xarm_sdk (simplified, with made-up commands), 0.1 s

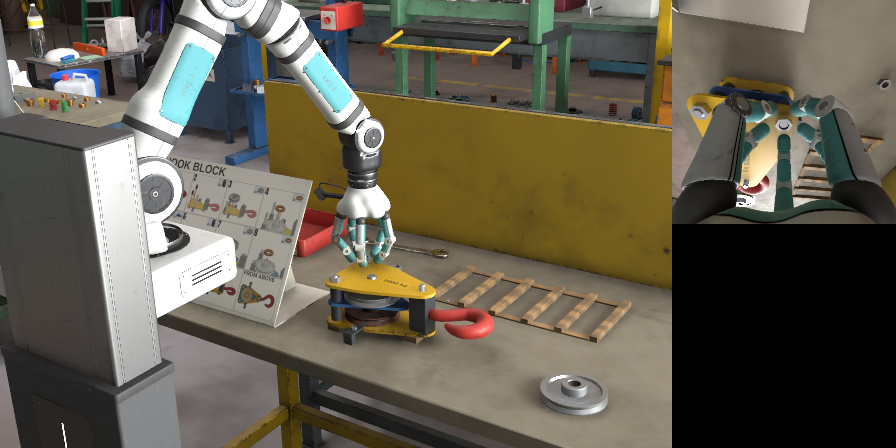R 485 -154 118, 0 0 -100, 70 -71 0, 37, tips 0 -27 146, 25 -8 147, 15 21 147, -15 21 147, -26 -9 147. Base. Camera -907 -1144 833, 74 57 -35, 59 -80 -4
arm.set_servo_cartesian([485.5, -154.1, 117.5, -179.8, 0.2, 44.8])
arm.set_gripper_position(196)
arm.move_thumb(0.0, -26.6, 146.3)
arm.move_index(25.2, -7.9, 146.6)
arm.move_middle(15.3, 21.1, 146.6)
arm.move_ring(-15.4, 21.2, 146.6)
arm.move_little(-26.0, -8.6, 146.8)
base.move(0.0, 0.0, 0.0)

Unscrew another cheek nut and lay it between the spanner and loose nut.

arm.set_servo_cartesian([485.2, -154.3, 116.8, -180.2, 0.0, 18.2])
arm.set_gripper_position(197)
arm.move_thumb(0.0, -26.8, 145.6)
arm.move_index(25.4, -8.0, 146.7)
arm.move_middle(14.7, 20.9, 146.5)
arm.move_little(-26.0, -8.6, 147.0)
base.move(0.0, -0.1, 0.0)
